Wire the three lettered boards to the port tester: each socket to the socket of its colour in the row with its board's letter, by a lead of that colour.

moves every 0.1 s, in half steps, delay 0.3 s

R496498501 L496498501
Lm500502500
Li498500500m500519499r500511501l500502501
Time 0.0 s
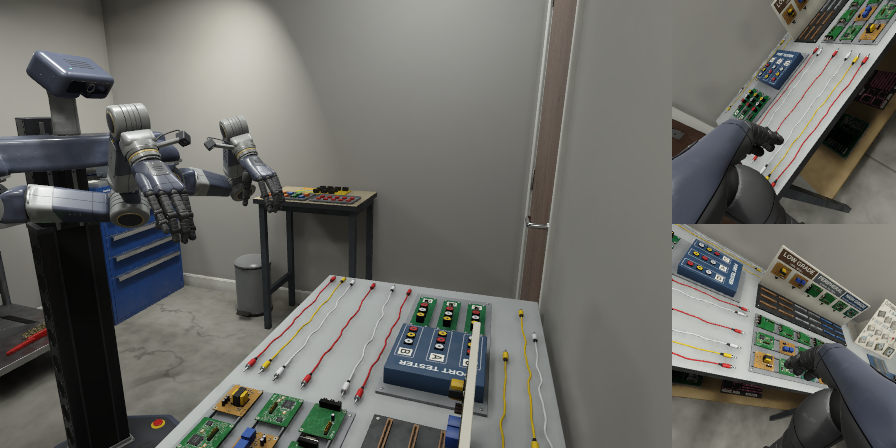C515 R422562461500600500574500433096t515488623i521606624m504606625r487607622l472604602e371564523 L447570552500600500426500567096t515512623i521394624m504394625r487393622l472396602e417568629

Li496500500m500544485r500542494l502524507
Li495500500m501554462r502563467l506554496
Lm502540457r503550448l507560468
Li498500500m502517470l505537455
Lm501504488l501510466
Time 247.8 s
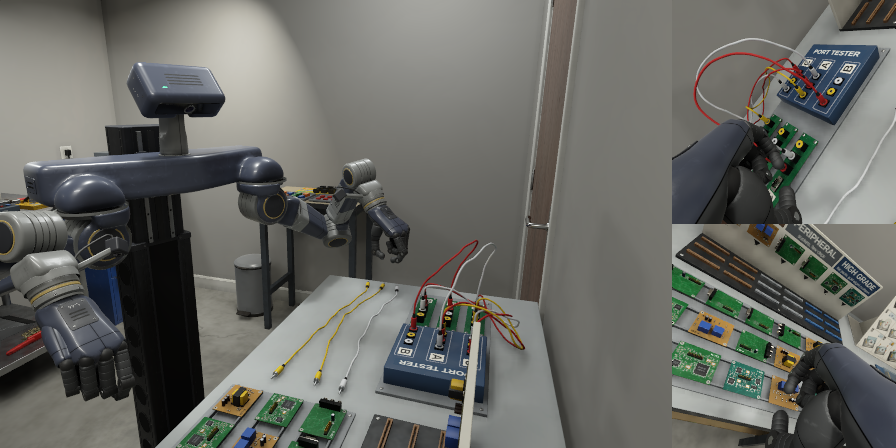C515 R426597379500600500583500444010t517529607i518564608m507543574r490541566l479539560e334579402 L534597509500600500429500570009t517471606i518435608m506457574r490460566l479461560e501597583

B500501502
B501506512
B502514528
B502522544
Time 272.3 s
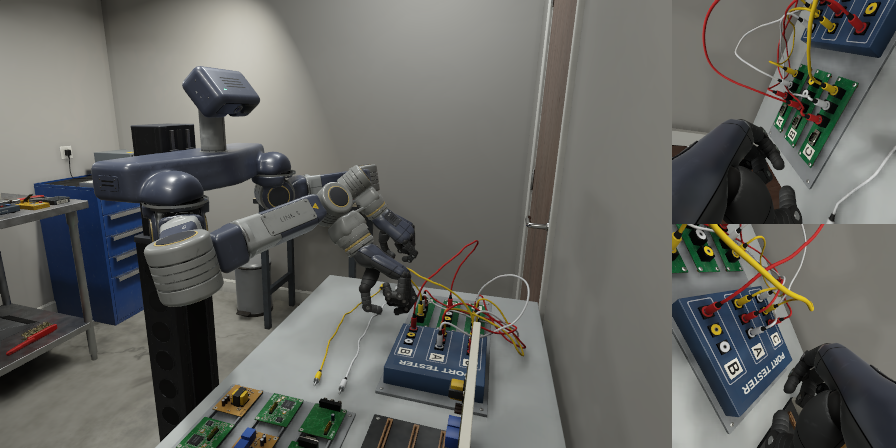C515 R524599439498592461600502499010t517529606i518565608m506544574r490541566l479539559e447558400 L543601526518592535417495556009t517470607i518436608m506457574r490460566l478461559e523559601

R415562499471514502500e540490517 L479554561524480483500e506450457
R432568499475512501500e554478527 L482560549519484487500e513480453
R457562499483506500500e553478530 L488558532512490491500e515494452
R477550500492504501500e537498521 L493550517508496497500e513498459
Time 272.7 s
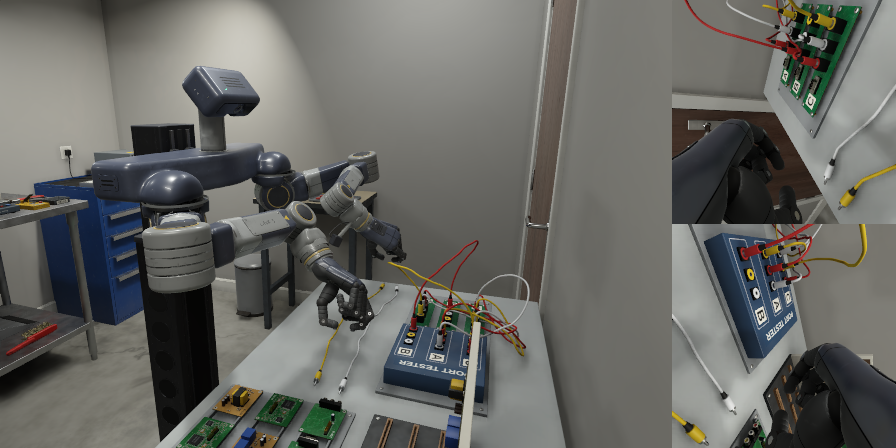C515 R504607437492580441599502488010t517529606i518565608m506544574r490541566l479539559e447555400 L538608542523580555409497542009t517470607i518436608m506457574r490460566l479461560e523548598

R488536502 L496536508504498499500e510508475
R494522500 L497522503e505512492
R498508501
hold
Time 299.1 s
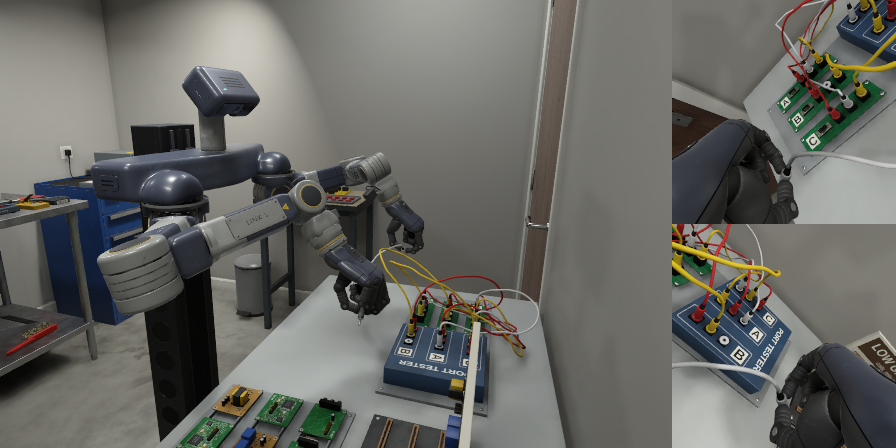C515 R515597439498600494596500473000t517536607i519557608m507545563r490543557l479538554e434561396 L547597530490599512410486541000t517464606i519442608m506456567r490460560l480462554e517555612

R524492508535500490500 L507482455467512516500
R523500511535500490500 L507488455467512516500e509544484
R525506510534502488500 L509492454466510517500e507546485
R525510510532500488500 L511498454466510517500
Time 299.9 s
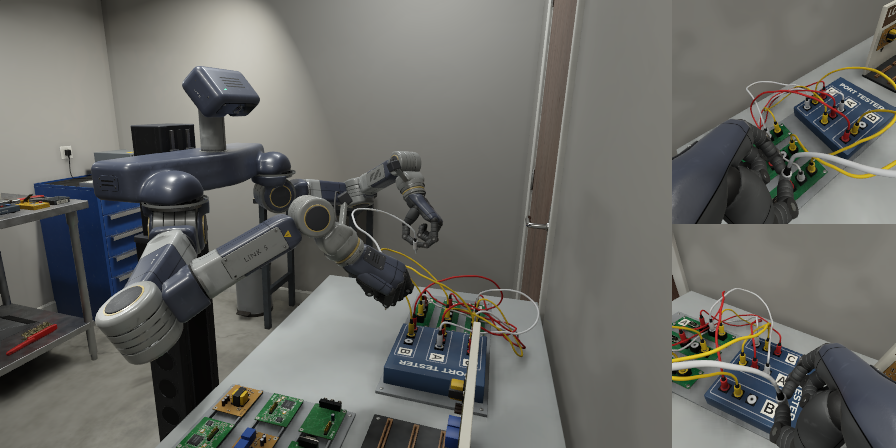C515 R527592446513589544596500472000t517536607i519557608m507545563r490543557l479538554e431581397 L551588509464588468422490562000t517464606i519442608m506456567r490460560l480462554e520574607

R532550531523502494500e507554525 L554574461479508512500
R528556524515500495500e507548525 L555582470485504505500
R517554517 L542578481492502503500
R510546509 L528568490
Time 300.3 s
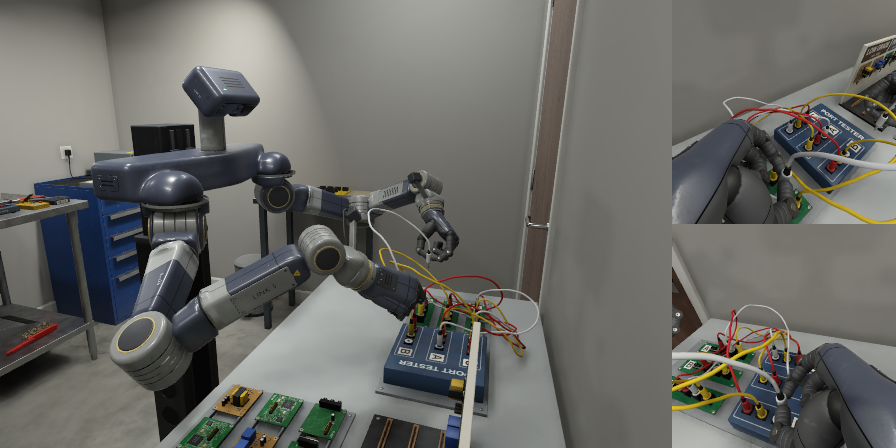C515 R535598452519574565596500472000t517536607i519557608m507545563r490543557l479538554e432595402 L558594497451574453428497570000t517464606i519442608m506456567r490460560l480462554e521588598

R503534503 L513550495499498498500e497514486
R500522500 L506532498
R498510501 L501516502
hold
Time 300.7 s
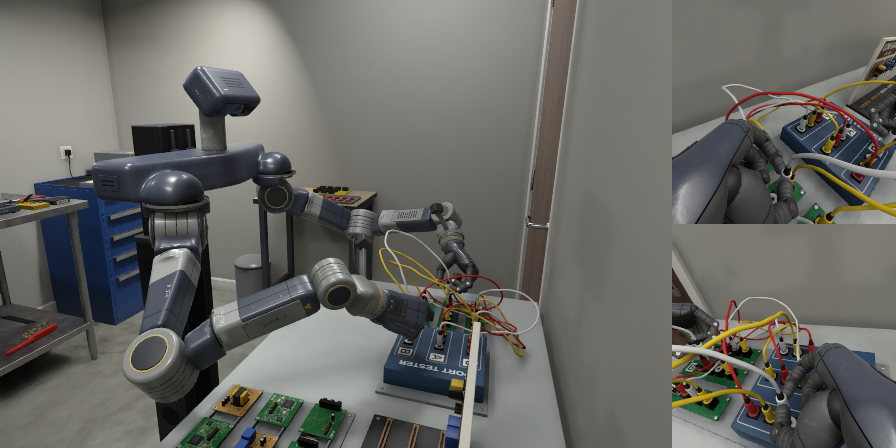C515 R540610456520569570596500472000t517536607i519557608m507545563r490543557l479538554e433603406 L568611492447568449430499572000t517464606i519442608m506456567r490460560l480462554e521596589

hold
hold
hold
hold
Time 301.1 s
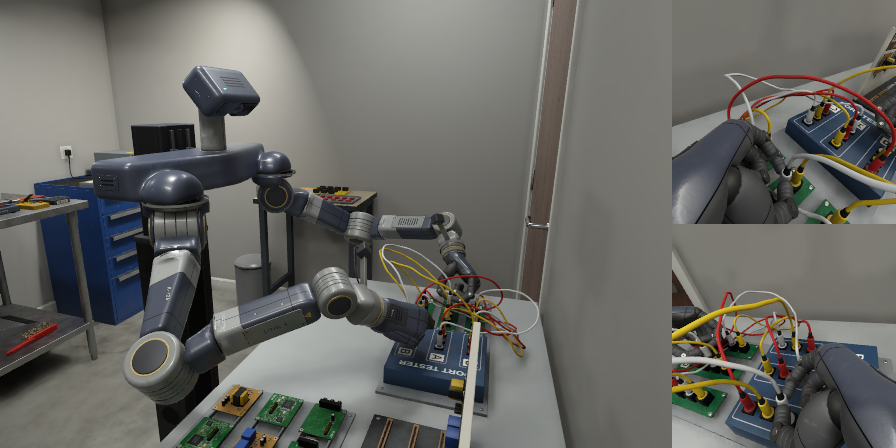C515 R540613456520569570596500472000t517536607i519557608m507545563r490543557l479538554e432605408 L569616492448568449430500571000t517464606i519442608m506456567r490460560l480462554e521597588

hold
R496498501502500499500 L498496501
hold
R498498501
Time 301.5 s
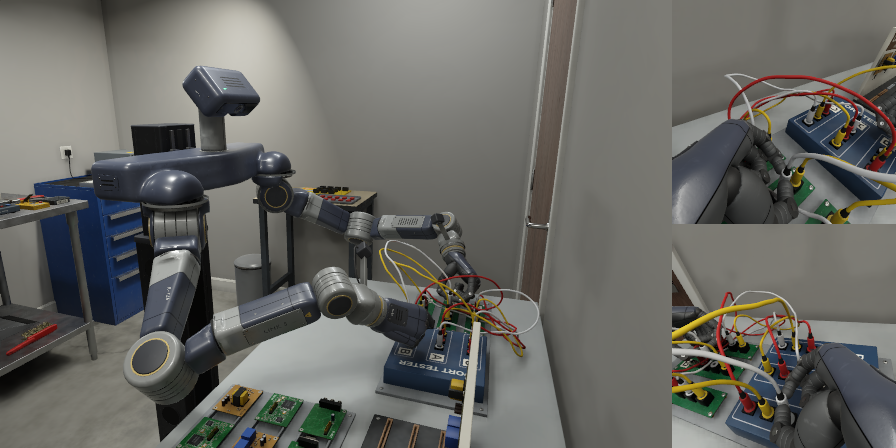C515 R540613456520569570596500472000t517536607i519557608m507545563r490543557l479538554e432605407 L569616492448568449430500571000t517464606i519442608m506456567r490460560l480462554e521597589

hold
L494498502
L484498502
L473498501
L468496505
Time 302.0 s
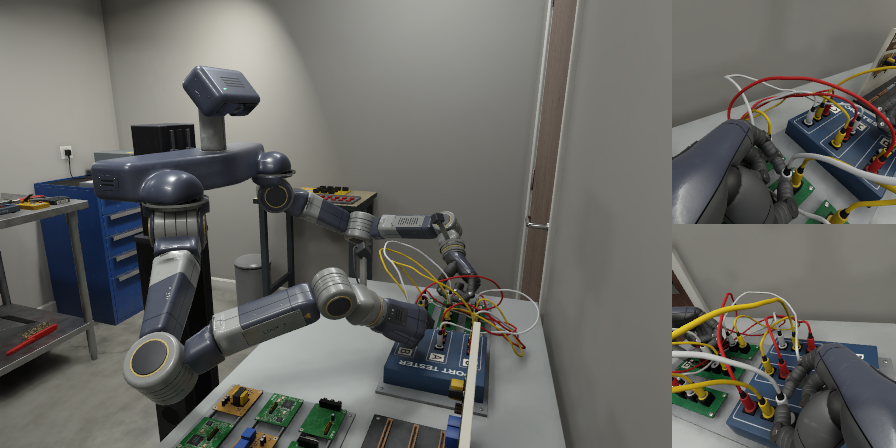C515 R540613456521568570596500472000t517536607i519557608m507545563r490543557l479538554e432605408 L569616492448568449430500571000t517464606i519442608m506456567r490460560l480462554e521597588

L471498508
L483500517
L492504524l500501500
L497502527
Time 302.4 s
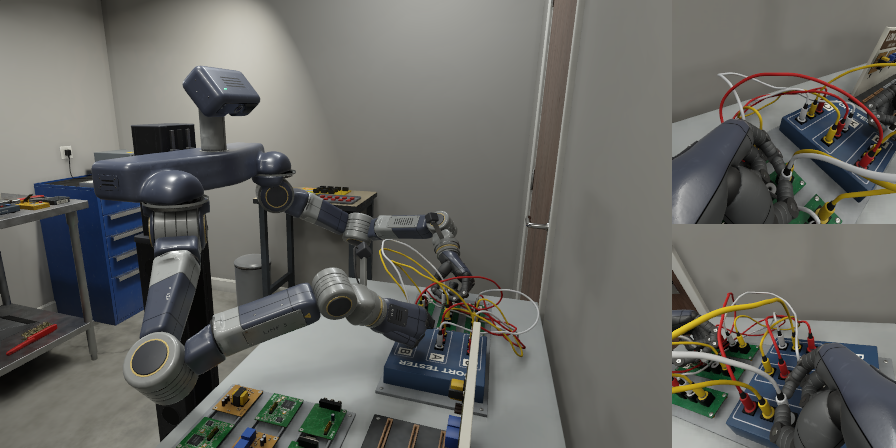C515 R540613456521568570596500472000t517536607i519557608m507545563r490543557l479538554e432605408 L565615492449569449429500571000t517464606i519442608m506456567r490460560l480462554e519599591

L501502527
L504502522
L505502513
L506500494
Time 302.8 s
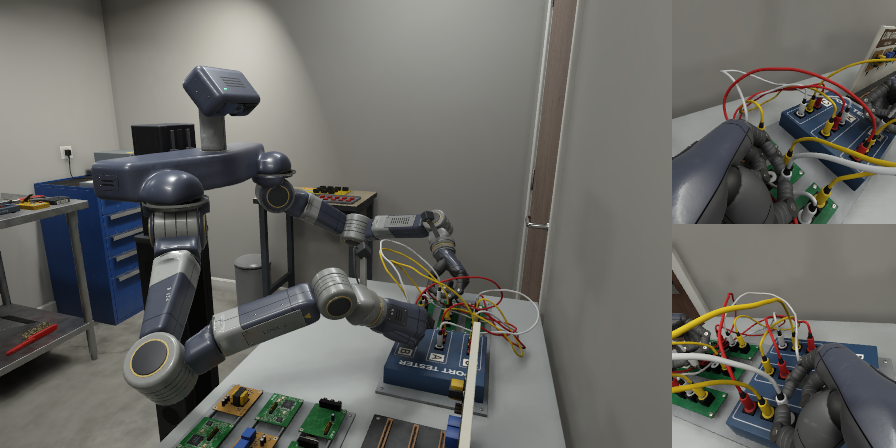C515 R540613455521568570596500472000t517536607i519557608m507545563r490543557l479538554e432605408 L563615496448569449430500571000t517464606i519442608m506455568r490460560l479463555e517600594

L509500478
L514500474e517486477
L518502479
L518504485
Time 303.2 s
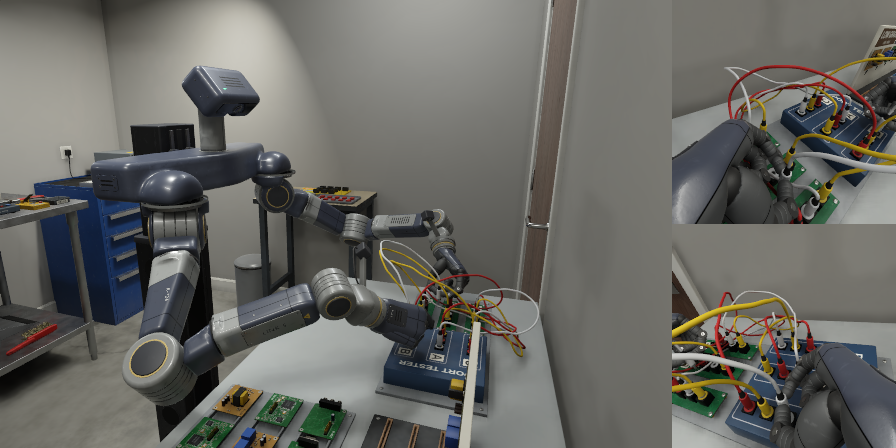C515 R540613455521568570596500472000t517536607i519557608m507545563r490543557l479538554e432605408 L564615497448569449430500572000t517464606i519442608m506456568r490460560l479463554e517600594

L514504491
L508502497
hold
hold
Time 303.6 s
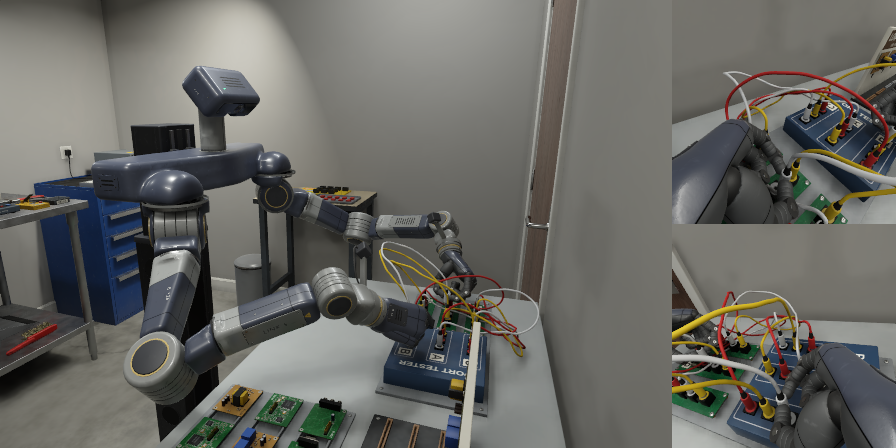C515 R540613456521568570596500472000t517536607i519557608m507545563r490543557l479538554e432605408 L568616493448569449430500571000t517464606i519442608m507457566r490460560l479463554e520598590

hold
R498502501498500501500 L500502500497500499500
R501504502496500499500 L500504500497500497500
R501506502 L498506501
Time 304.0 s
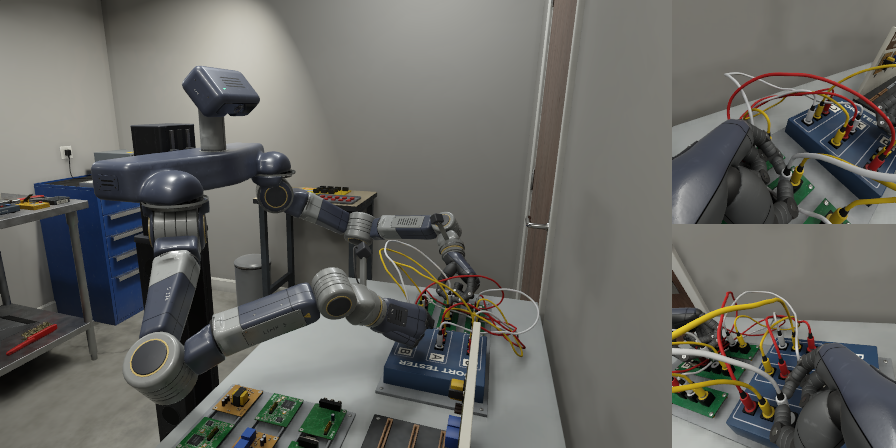C515 R540613456521568570596500472000t517536607i519557608m507545563r490543557l479538554e432605408 L569616492448569449430500571000t517464606i519442608m507456566r490460560l479463554e521598589

R499508503 L498508501
R498510501 L498510501
R498510501 L498514501
R498510501 L498518501
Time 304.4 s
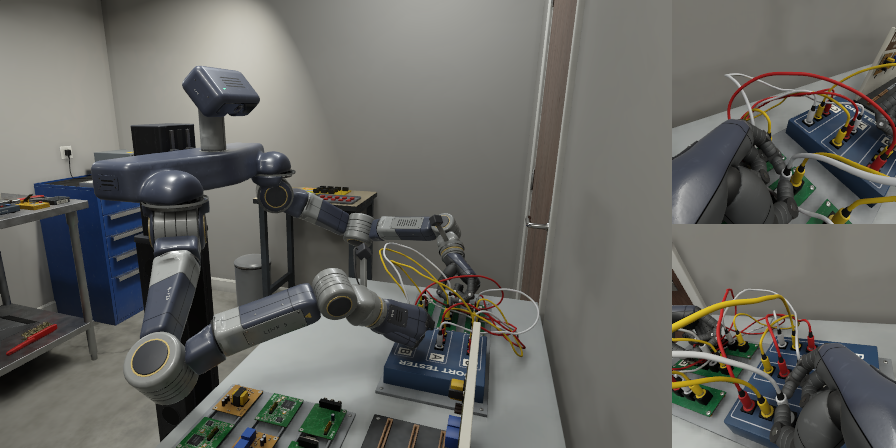C515 R540614456521569569596499472000t517536607i519557608m507545563r490543557l479538554e432605408 L569617492450569448430502571000t517464606i519442608m507456566r490460560l479463554e520598589

R500512500 L498520501
R501516502 L499522503
R501520502 L499524503
L498524501
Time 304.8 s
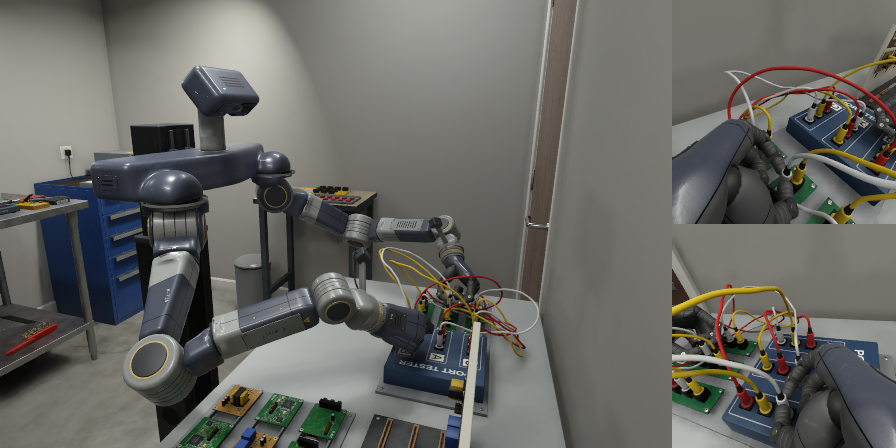C515 R540616456521569569596499472000t517536607i519557608m507545563r490543557l479538554e431607408 L569618492450569448429502571000t518464606i519442608m507456564r490460560l479463554e520599588

L498520501
hold
hold
hold
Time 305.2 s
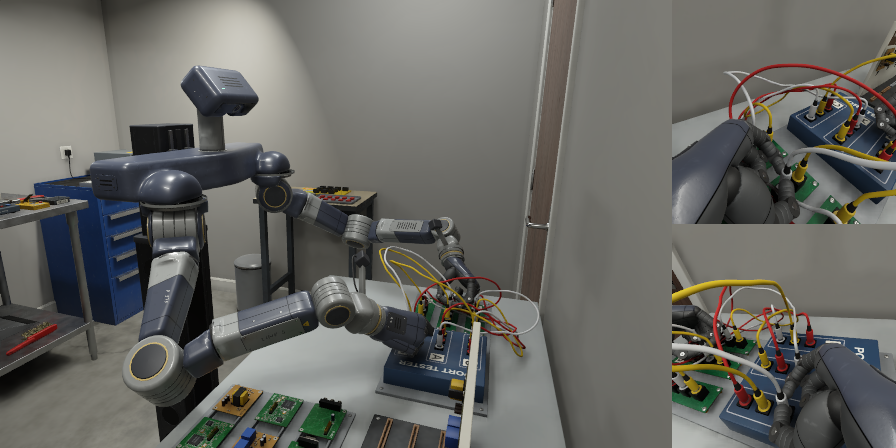C515 R540617455522569569596498472000t518536607i519557608m507545563r490543557l479538554e431608409 L569620492450569448430502571000t519464606i519442608m507455564r490460560l479463554e520600588

R499510503
Rt502521486i504479486l500500501 Lt500491494i503515490m499500507r500498505l500498505
R499504503t500508496i501492496l500500501 L498504501t498509502i499492500m499500509
R498498501500500500500t500499500i500501500l501500500 L498498501500500500500t497509501i498490499m499501508r499499504
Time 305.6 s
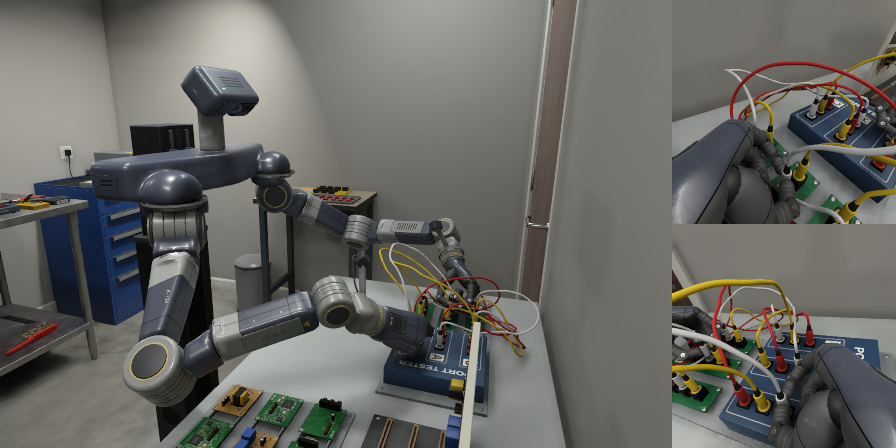C515 R540617455521569569596498472000t518536607i519557608m507545563r490543557l479538554e431608409 L569620492450569448430502571000t519464606i519442608m507455565r490460560l479463554e519600588

Rt500498500i500502500l501500500 Lt498509502i498487500m500500507
R498498501498500501500t500497500i500504500e502490493 L496494501503500497500t499505499i499493500m500500506r500501501
R499492503482492502500t500496500i499505500 L498490501519498482500i499495501m500500505
R501486502465482502500t500495500i499506500m500499505r500498504l500500502 L497484499537496466500e523442517
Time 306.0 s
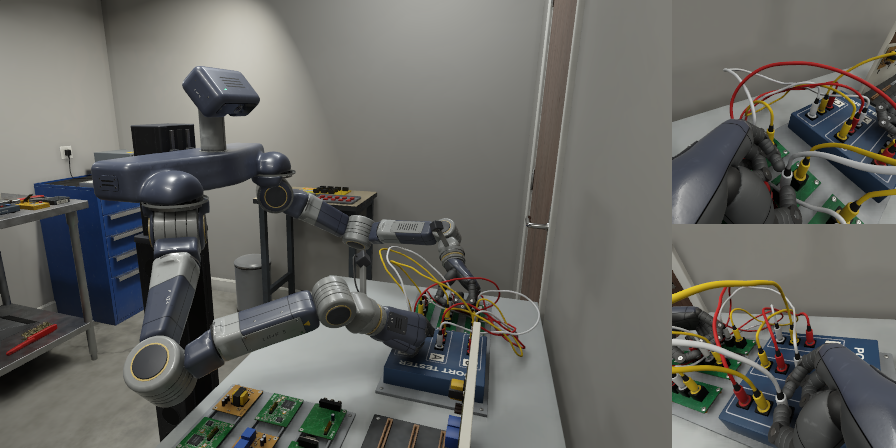C515 R540617455521569569596499472002t518535607i519558608m507545563r490543556l479538554e431608409 L569620492449569448430502571010t517471607i518437607m506456573r490458565l479461559e520600588

R501484504454474502500m500499506r500499504 L495478498548494455500t500499500i499499501m500500502
R499484504448472504500i500502500m500500506r500498506l500501504 L491478499553494453500t501497500
R498484505446470504500t499500500m499500506r500500504 L491480499551494454500i500503500m500500497
R499484504448472504500m499499505l500501503e549424489 L495482498545488460500t501497500i501504500m500500496
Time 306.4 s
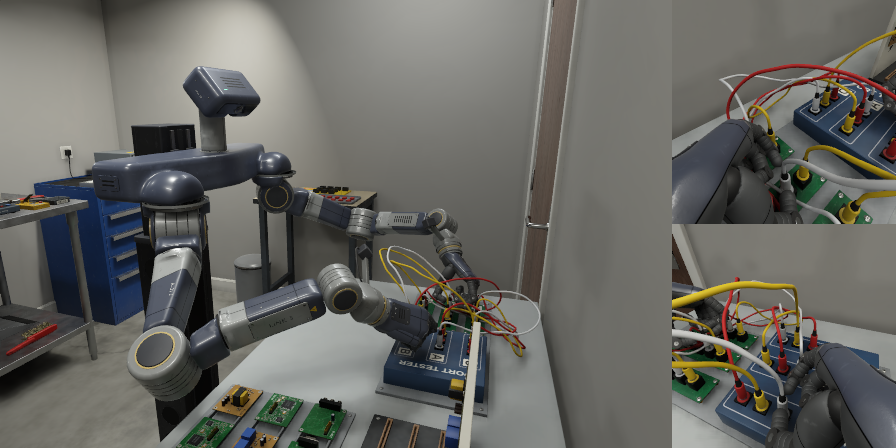C515 R540616455515581557598496481009t518530607i518564608m507544566r490542559l479538555e434601406 L570619492464585462429501570016t517475606i517431608m506456579r490459566l479461559e522594590

R499486504452474502500r500500502 L497488499530462472500
R499490504456476503500 L497494503517434481500t500499500i500502500m500500498
R499492504467482501500 L495500504505418485500e514472444
R499496503475488501500r500499501 L496504501499412485500
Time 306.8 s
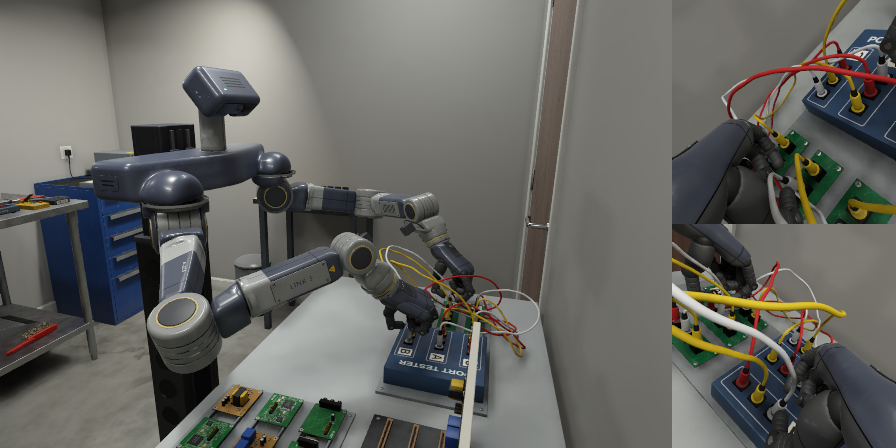C515 R540613455503597523600496504010t518529607i518565608m506543573r490542563l479539559e445586402 L570615493495600495422500563011t517471606i518434608m506456576r490459566l479461559e528577588

R496506501485492501500 L498512501498428488500
R498516501r500499501 L497520499498450494500
R498522501 L498524501499474498500
R498522501 L499522503
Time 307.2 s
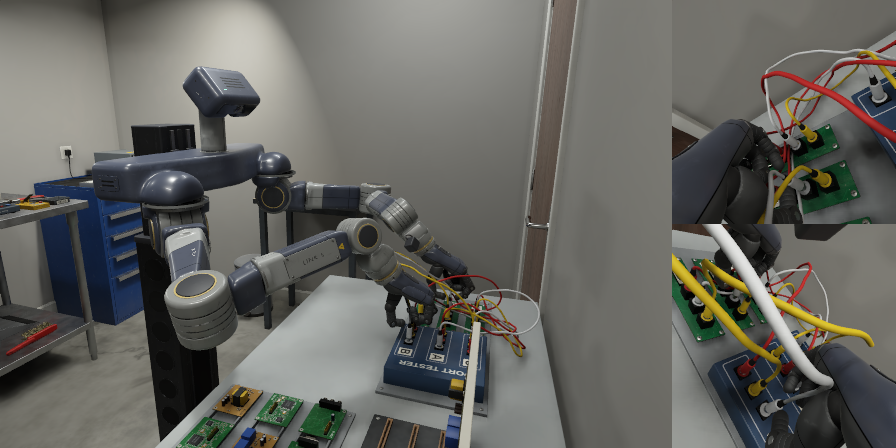C515 R540612454500600500599500517010t517529607i518565608m506543574r490541565l479539559e452577403 L570616493508600499401508509010t517470606i517435608m506456575r490459566l479461559e530570577

R499514503 L499514503
hold
hold
Lm500501500
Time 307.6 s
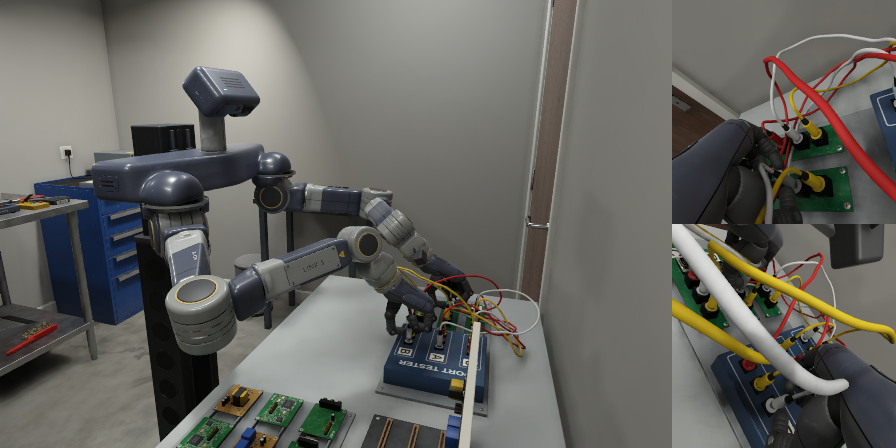C515 R540617454500600500598500518010t517529607i518565608m506543574r490540566l479539560e452579403 L570620494510599500401510493010t517471606i517435608m506456574r490459566l479461559e531573570

hold
hold
L499502503r500501501
hold
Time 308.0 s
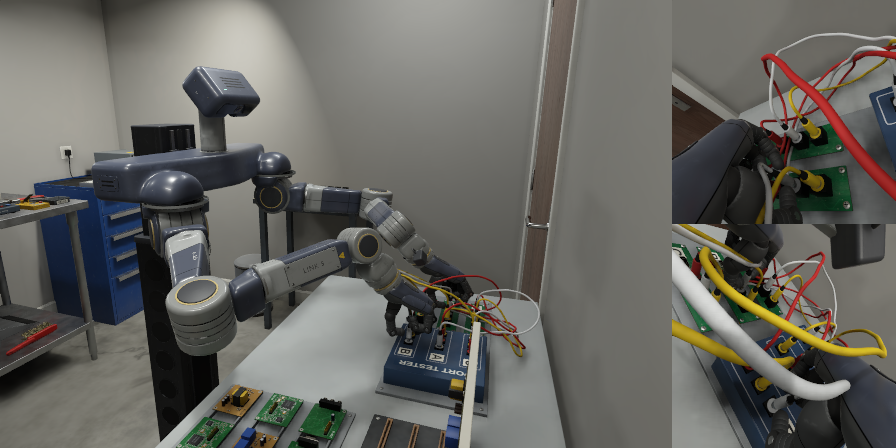C515 R540617454500600500598500518010t517529607i518565608m506543574r490540566l479539560e452579403 L570621493510599500401510493009t517470606i517435608m506456574r490459566l479461559e531573570

hold
Lt500501500
hold
Rt500503500i500496500 Lt500497500i500504500
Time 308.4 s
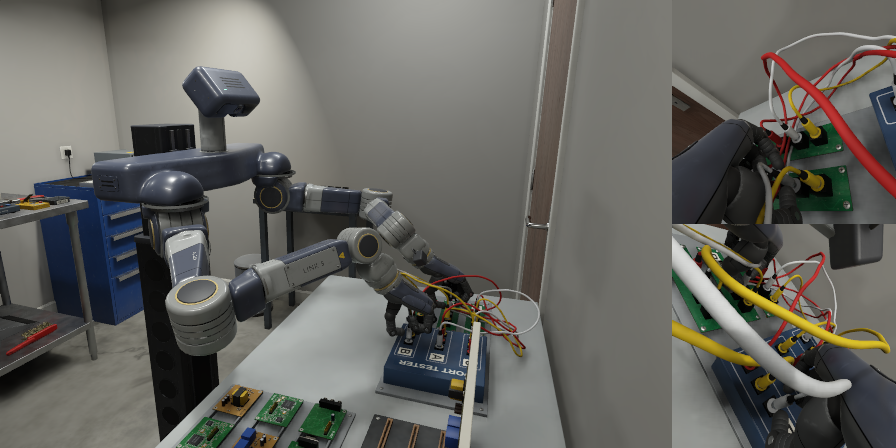C515 R540617454500600500598500518010t517529607i518565608m506543574r490540566l479539560e452579403 L570621493510599500401510493009t517471606i517435608m506457574r490460566l479461559e531574570

Rt500505500i500494500 Lt500495500i500505500
Li501505500
Ri501494499 Lt500497500i501506500
Ri501494499 Li501506500
Rt500502500i500497500 Lt500503500i500506500
Rt501508495i502491495m500501500r500500499l500500499 Lt501492495i502510494m500500499r500499499l500500499
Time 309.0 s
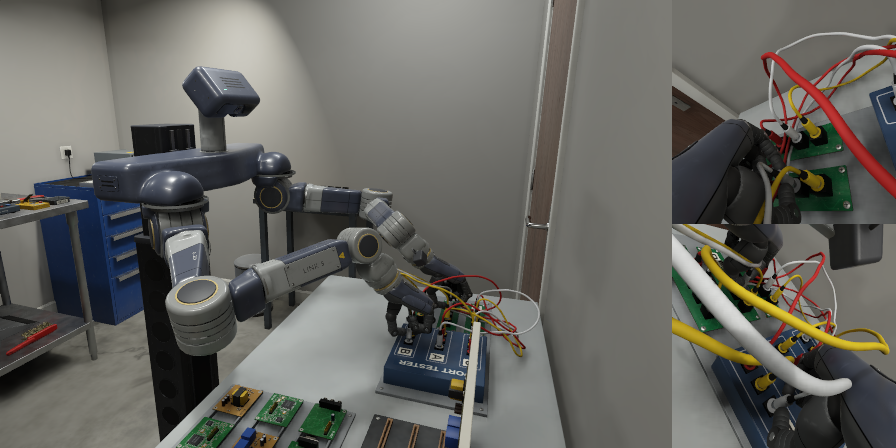C515 R540617454500600500598500518003t517534607i518560609m506543573r490540566l479539560e452579403 L570621494510599500401510493003t517467606i518440608m506457574r490460566l479461559e531574570

Rt502519488i504481487m500500497r500500497l500500497 Lt502480488i504519486m500500497r500500497l500500497
Rt504527480i506474478l501500497 Lt504471480i506524478
Rm501500497r500500497 Lm500500497r500500497l501500497
Ri506473478m501500497r500500497l501501498 Lt504471480i506525478m500500497r500500497
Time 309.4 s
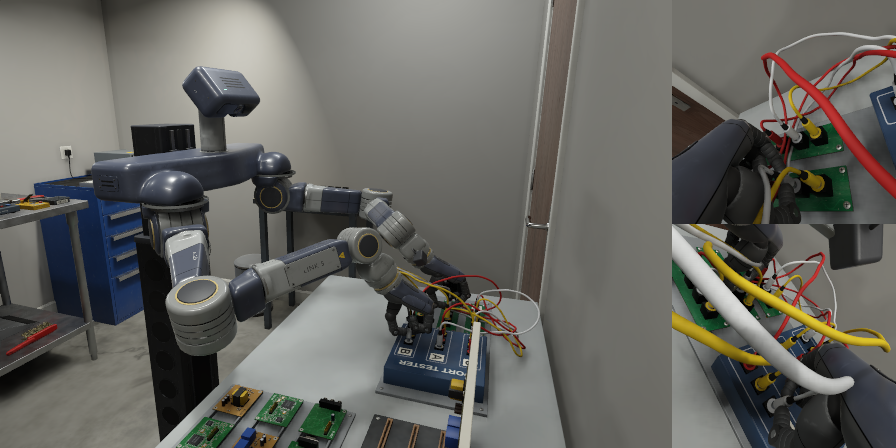C515 R540617454500600500598500518000t517535607i519557608m506543573r490540565l479539559e452579403 L570621494510599500401510493001t517467606i519445608m506457574r490460566l479461559e531574570

Rm500500497l501500498 Li506526478m500500497r500500497l501499498
Rt505526480i507472477m500500497r500500497l500500498 Lt505471479m500500497r500500497l500500498
Rm500500497l500500498 L501502502500512500500e500492513
Rm500500497r500501497l500500498 L501502502500528500500t505471478i507527476m500500497r500499497l500500498
